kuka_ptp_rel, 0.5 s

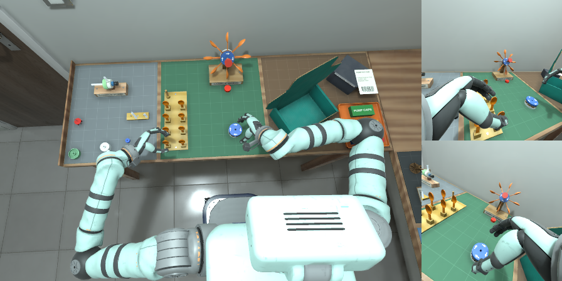R joints 79 41 -66 129 73 -103 142, 420 23 146, 0 39 -92, 100 -1 -1, 66, tips 13 0 105, 18 78 106, 4 80 105. L joints -12 64 22 125 119 -58 46, 387 298 160, -1 -82 -57, -100 0 2, 45, tips 13 -10 105, 18 -67 106, 3 -68 105. Torso joints 225. Base. Camera 161 147 967, 27 -1 -96, -5 -100 0

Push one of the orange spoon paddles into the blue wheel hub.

R: PTP_REL {A1 -9.03, A2 -2.40, A3 -2.96, A4 -10.50, A5 -15.59, A6 13.12, A7 -11.81}
R: GRIP(65.7)
R: SET_thumb({thumb_x 0.1, thumb_y 1.3, thumb_z 0.0})
R: SET_index({index_x 0.0, index_y -0.9, index_z -0.9})
R: SET_middle({middle_x 0.1, middle_y -0.7, middle_z -0.1})
L: PTP_REL {A1 4.73, A2 -4.09, A3 -8.69, A4 -5.48, A5 -4.04, A6 1.44, A7 -5.54}
L: GRIP(24.9)
L: SET_thumb({thumb_x -0.1, thumb_y -1.8, thumb_z 0.2})
L: SET_index({index_x 0.0, index_y 7.3, index_z 0.2})
L: SET_middle({middle_x 0.0, middle_y 6.4, middle_z 0.1})
